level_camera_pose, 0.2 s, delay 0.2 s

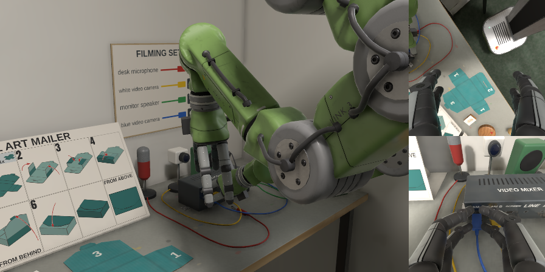R 19 445 1072, -57 56 60, 73 0 69, 7, tips 19 -12 147, 18 12 147, -18 15 147, -18 -16 147. L 15 266 709, 8 99 10, 13 9 -99, 126, tips 18 74 147, 18 -74 147, -18 -74 147, -18 74 147. Base. Camera 507, 0 24 97, 100 0 0
R505611518443556560573500569007t500500500i500500500m500500500r500500500 L504567427508599510513509401126t500500500i500500500m500500500r500500500 B500500500

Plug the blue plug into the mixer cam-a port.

R505611518442555561573500569007t500501500i500499500m500471486r500531486 L504567428
